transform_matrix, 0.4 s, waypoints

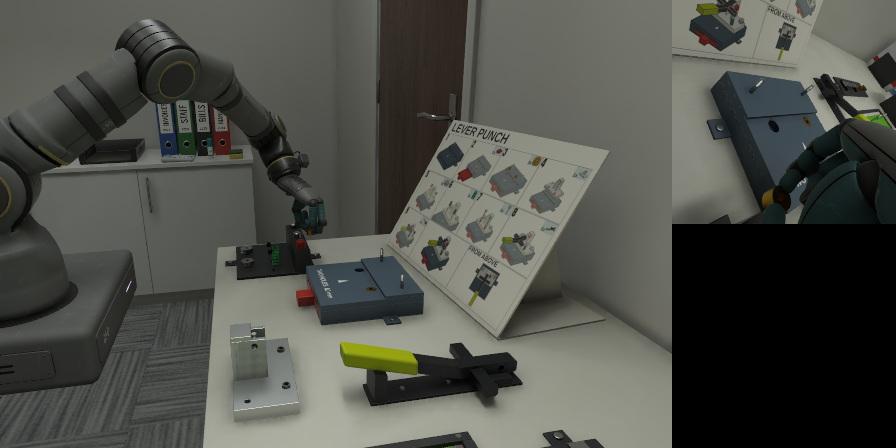R 489 208 76, 3 -5 -100, 47 -88 5, 5, tips 15 26 90, 15 51 91, 5 36 58. Base. Camera 365 -678 385, 18 93 -31, 98 -20 -1
matrix: 0.883 0.468 0.025 0.489 0.469 -0.882 -0.048 0.208 0.000 0.054 -0.999 0.076; gripper: 0.005; thumb: 0.015 0.026 0.090; index: 0.015 0.051 0.091; middle: 0.005 0.036 0.058
base: 0.000 0.000 0.000

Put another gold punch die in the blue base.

matrix: 0.962 0.274 0.015 0.543 0.274 -0.960 -0.060 0.121 -0.002 0.062 -0.998 0.059; gripper: 0.003; thumb: 0.015 0.027 0.089; index: 0.015 0.049 0.091
